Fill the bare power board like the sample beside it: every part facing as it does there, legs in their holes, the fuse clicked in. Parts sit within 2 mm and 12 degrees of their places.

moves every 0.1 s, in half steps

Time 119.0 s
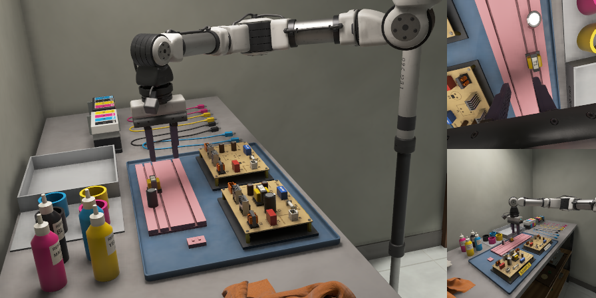C521 R460603511500600500403500477038e518553583

R455530452
R473530472
R486524488
hold
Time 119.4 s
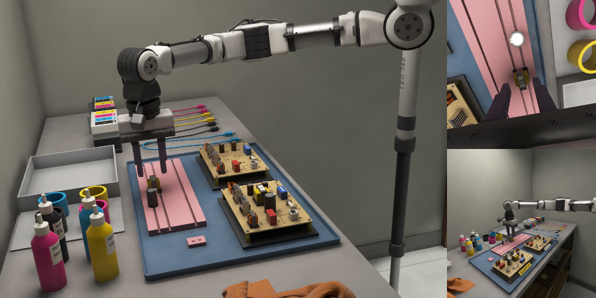C521 R455609506500600500403500477038e515554573

R499506498
hold
hold
R500514500
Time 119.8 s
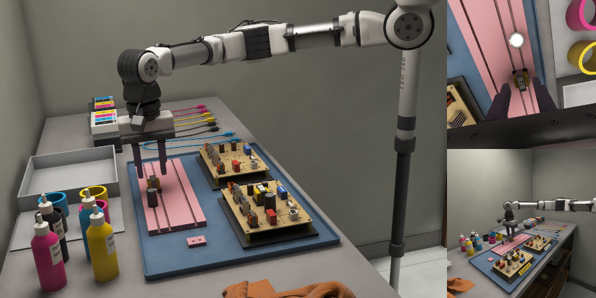C521 R455609505500600500403500477038e515555573

R501528502
R501530502
R500520500500500500485
hold
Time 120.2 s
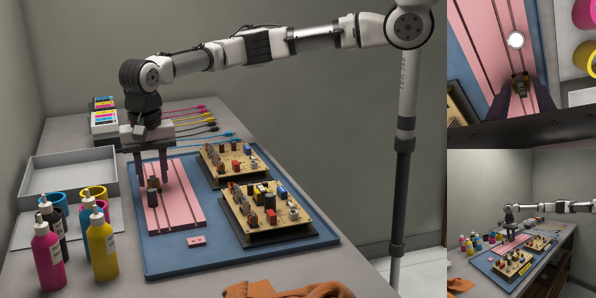C521 R455614506500600500403500477038e516558573

R502504499
R500502500
hold
hold
R500502500500500500495
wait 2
R501488502
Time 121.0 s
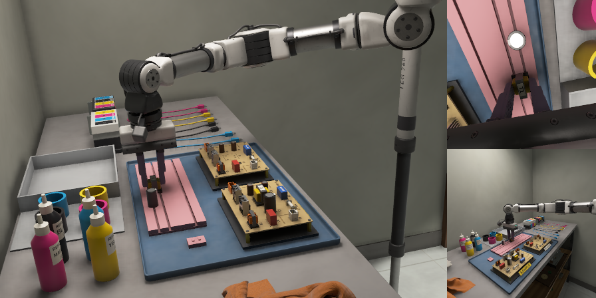C521 R456614506500600500403500477026e516558573

R506474504
R525458518e505476533
R545452533
R564452549
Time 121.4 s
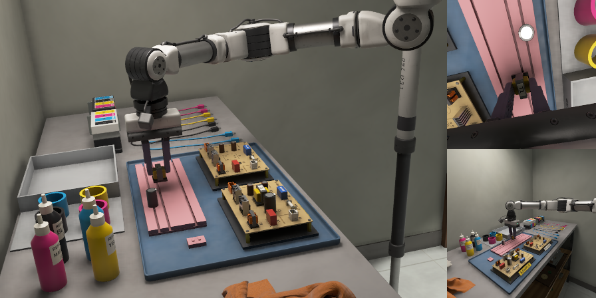C521 R460607509499600500403499477026e517554579

R576458557
R586464563e541494591
R588470564e543490586
R588476564e549496585
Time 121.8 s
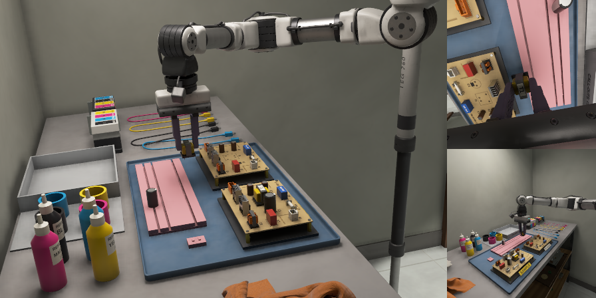C521 R476600521499600500403499477026e524553597

R588486564e554506581
R583496562e556508574
R576512555e553514562
R556534539e544526547
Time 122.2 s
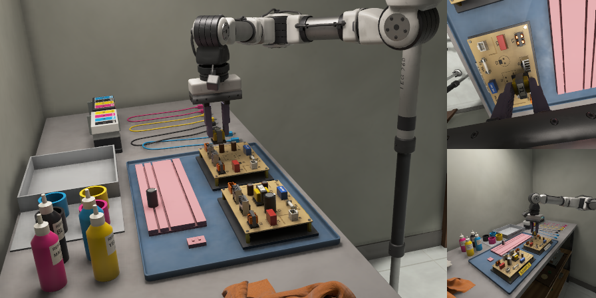C521 R493599534499600500403499477026e535555613

R534548523e529526527
R515544511
R506530504
hold
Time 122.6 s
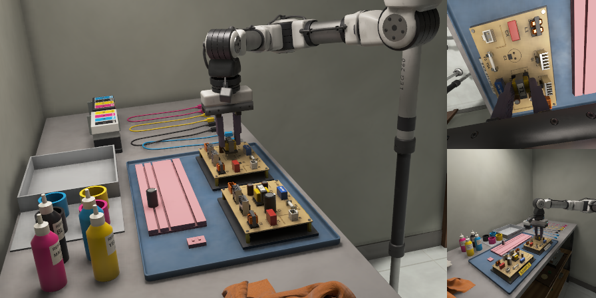C521 R497607537500600501403500477026e539559616

R500504500
hold
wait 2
R499502498
R499506498
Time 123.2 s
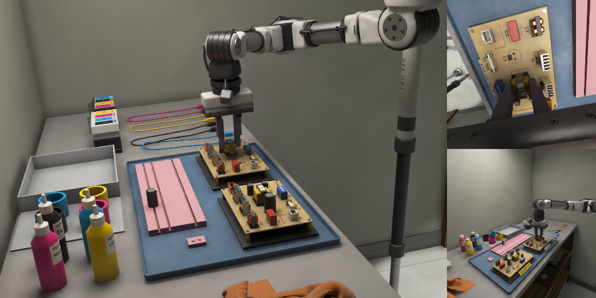C521 R497608537499600501403500477026e539560616

R499508498
R500510500
hold
hold
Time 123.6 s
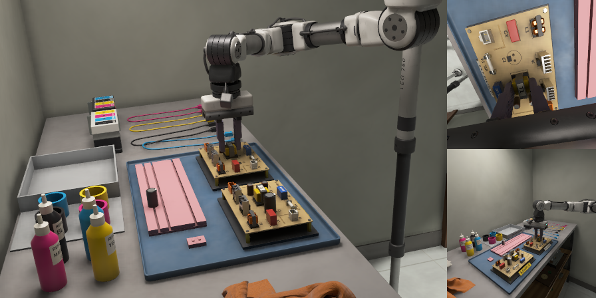C521 R497609537499600501403500477026e539560616

hold
R500502500
R500506500500500500510
R500504500500500500506
hold
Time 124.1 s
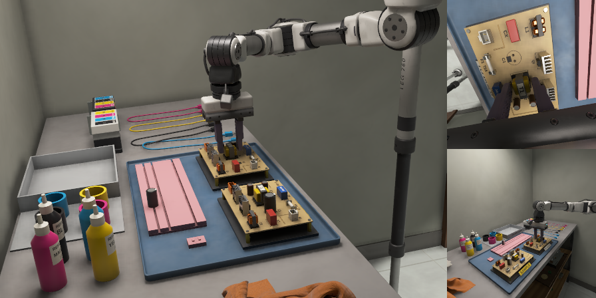C521 R497610537499600501403500477036e539561616

hold
hold
hold
R500488500
R500470500
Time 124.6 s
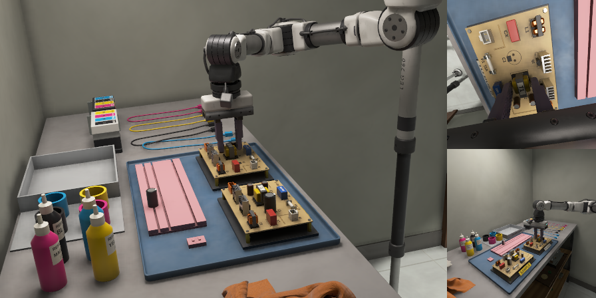C521 R497609537499600501403500477032e539561616

R496446495
R488430488e483442492
R471436467e467424473
R453454446e450438449
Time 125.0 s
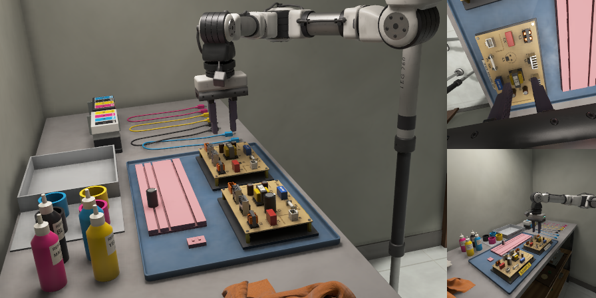C521 R493596533499600501403499477032e536550614

R437480425e438472426
R429496415e437492414
R426506412e440496406
R426514412e448500403
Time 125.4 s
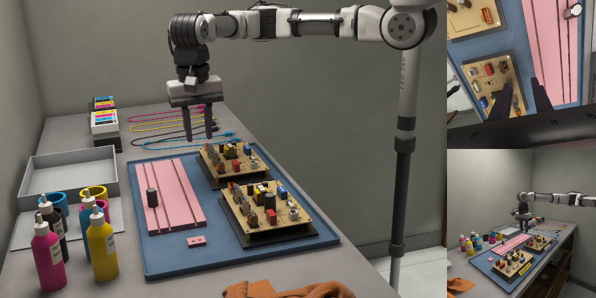C521 R479595515500600501403500477032e523547597

R426520412e453502400
R426524412e461504397
R426526414
R431528419
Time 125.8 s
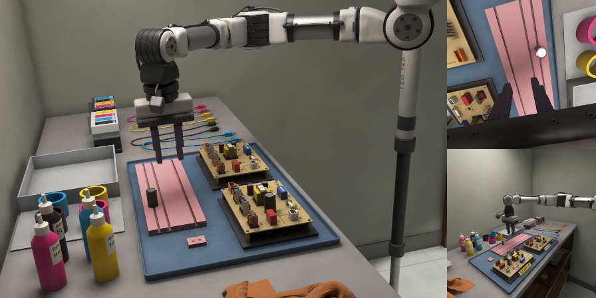C521 R465599497500600500403501477032e515547575

R442534431
R454538448
R472536471
R489530489
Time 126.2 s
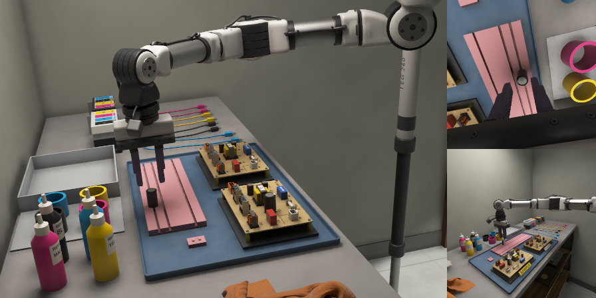C521 R457606488500600500403500477032e513550559

R497518499
hold
hold
hold
R501514502e502502504
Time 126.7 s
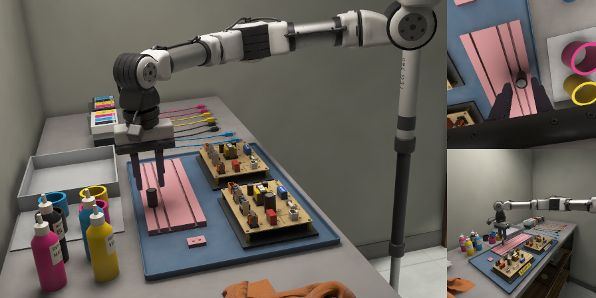C521 R457608488500600500403500477032e513552559

R501528502e502510504
R501528502e501510502
R500520500499500498485e499508498
R498508501
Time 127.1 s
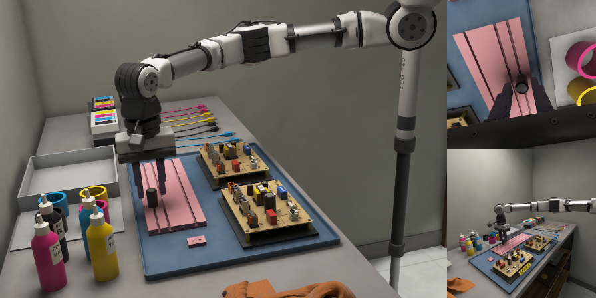C521 R457612488500600500403500477032e513553559

R500506500
hold
hold
hold
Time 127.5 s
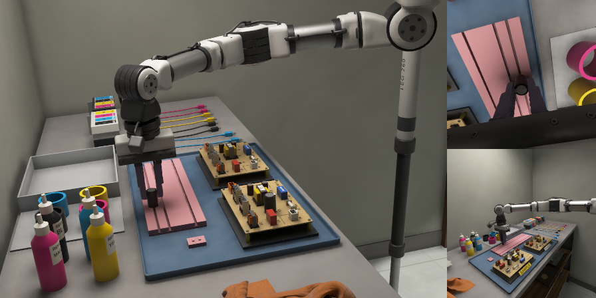C521 R457613488500600500403500477021e513553559

hold
R500500500500500500496
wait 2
R501486502
R506472504
R524458520
R544454538
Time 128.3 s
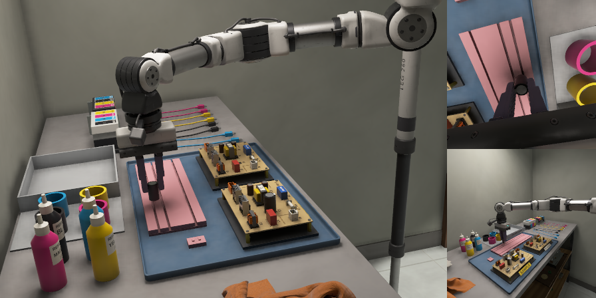C521 R459609489500600500403500477021e513552562

R565458559
R579466568e524488603
R587476576e530488607
R589478575e535490602
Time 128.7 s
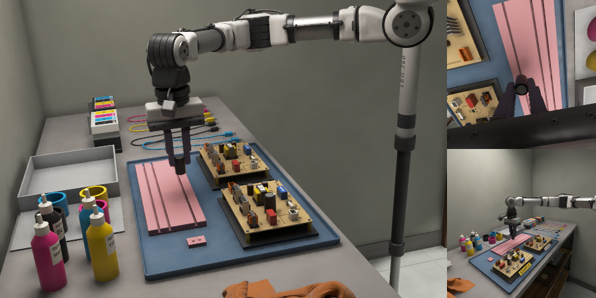C521 R473601503499600500403499477021e517549582

R589488577
R587486576
R586492574e549502585
R582504569e551504578
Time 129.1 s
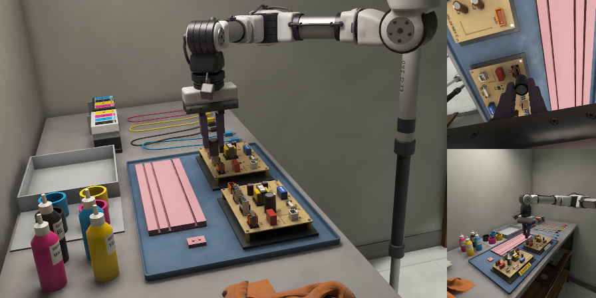C521 R491599518499600500403499477021e526550601

R564522553
R543542534
R518538516499500498500
R507530506
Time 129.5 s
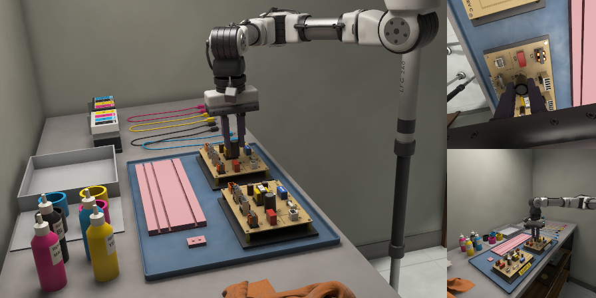C521 R500605526500600500403500477021e533553610

R501516502
hold
hold
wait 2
R500502500
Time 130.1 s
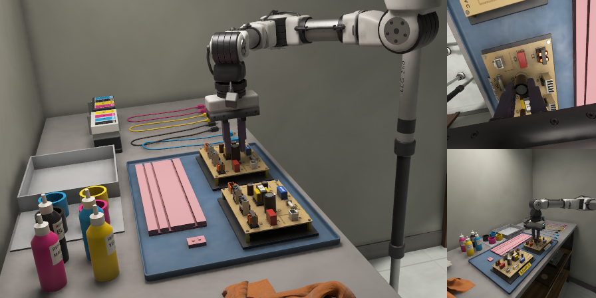C521 R500607527500600500403500477021e533554611

R500506500
R500510500
hold
hold
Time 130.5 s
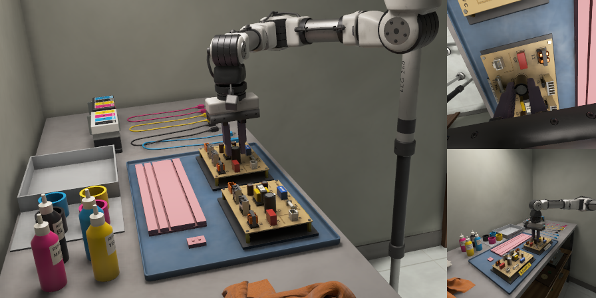C521 R500608527500600500403500477021e533555611

R500500500
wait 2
R500502500
R500506500500500500510
R500506500500500500506
R500502500
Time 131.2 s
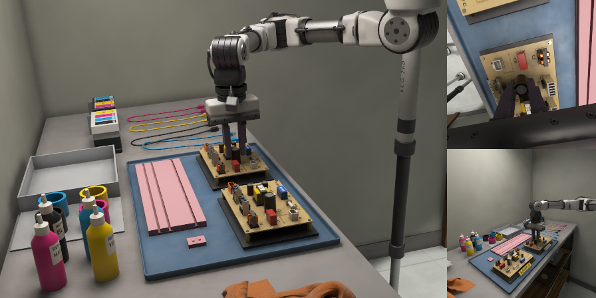C521 R500609527500600500403500477021e533556611

hold
hold
hold
hold
hold
